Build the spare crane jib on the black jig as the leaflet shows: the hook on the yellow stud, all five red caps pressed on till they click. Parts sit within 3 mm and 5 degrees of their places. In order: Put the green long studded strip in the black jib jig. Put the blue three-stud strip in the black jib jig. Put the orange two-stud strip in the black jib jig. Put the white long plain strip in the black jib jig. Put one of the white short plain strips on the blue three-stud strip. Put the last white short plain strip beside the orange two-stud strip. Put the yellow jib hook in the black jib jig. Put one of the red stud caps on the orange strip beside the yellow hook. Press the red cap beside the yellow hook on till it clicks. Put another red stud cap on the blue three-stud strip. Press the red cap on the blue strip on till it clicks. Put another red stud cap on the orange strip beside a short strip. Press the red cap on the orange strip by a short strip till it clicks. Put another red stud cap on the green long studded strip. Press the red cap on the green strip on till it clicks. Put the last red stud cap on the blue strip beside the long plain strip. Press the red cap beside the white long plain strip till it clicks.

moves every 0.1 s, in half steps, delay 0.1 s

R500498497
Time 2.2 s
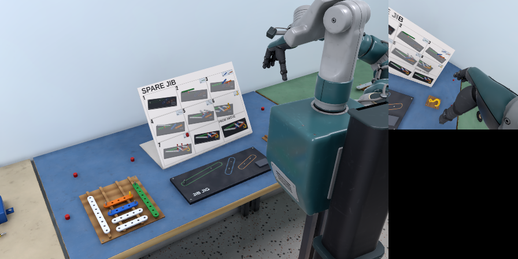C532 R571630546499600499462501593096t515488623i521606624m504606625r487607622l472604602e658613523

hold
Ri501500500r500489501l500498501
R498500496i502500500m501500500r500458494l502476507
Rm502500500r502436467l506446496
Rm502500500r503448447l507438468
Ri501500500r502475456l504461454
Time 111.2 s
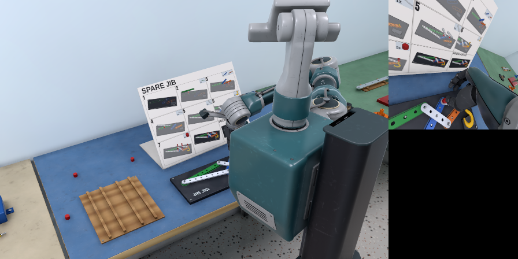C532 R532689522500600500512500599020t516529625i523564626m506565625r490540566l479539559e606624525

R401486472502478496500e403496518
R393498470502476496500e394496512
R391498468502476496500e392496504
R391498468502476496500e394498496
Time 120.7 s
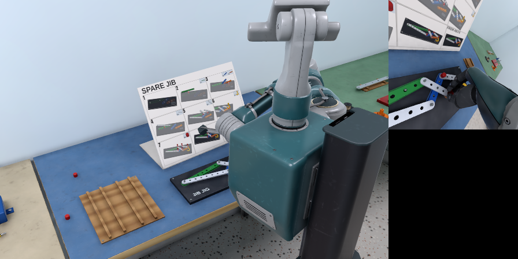C532 R541697507513599495536500593006t515536624i524553626m506559626r490542559l478540554e593627527

Rt500502500i500500499m500499500l500500499
Rt500499500i500501500m500501500r500500499
Rt500499500i500502501m500502500l500500499
Rt500498500i500502501m500502500
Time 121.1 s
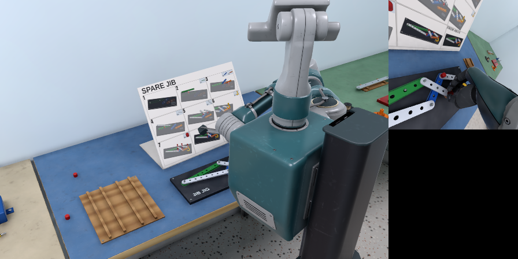C532 R541697507513599495536500593007t515535625i524554625m507560626r490542560l478540554e593627527

Rt500498500i500503500m500503500
Rt500495500i500507500m500505500r500500501l500500501
Ri500509500r500498503l500500503
Rm500501499
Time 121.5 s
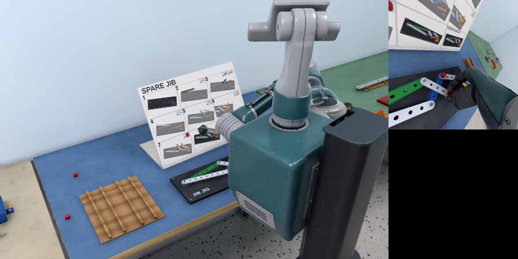C532 R541697507513599495536500593013t515532625i524557625m507563626r490542559l478540554e593627527

Rr500498503l500500503
Rr500500502
Rr500500502l500500502
R500498498502500502500r500500502l501500501
R502486496504500512500r500500502l501500501
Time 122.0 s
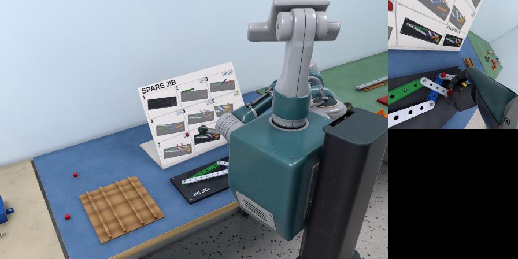C532 R541697507513599495536500593021t515529625i524564626m507564625r490540563l478540557e593627527

R506476498509500522500
R512480510509500520500r500501501l500499501
R517492519504500510500
R513504518
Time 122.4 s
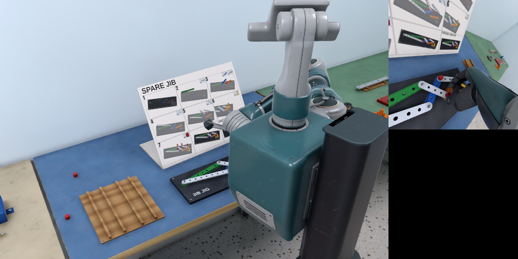C532 R542694508502600500536500593021t515529625i524564626m507564625r490540565l479540559e600626526

R506512510
R502518502
R500518498
R502518498t500501500
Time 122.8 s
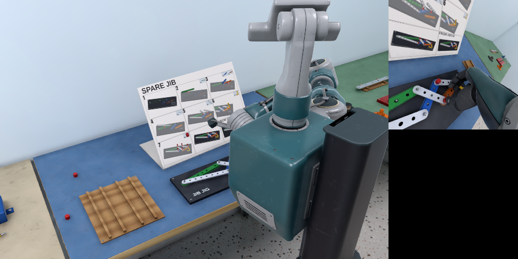C532 R544695511500600500536500593021t515529625i524564626m507564625r490540566l478539559e604626525

hold
hold
R502502498
R502486498502500498500
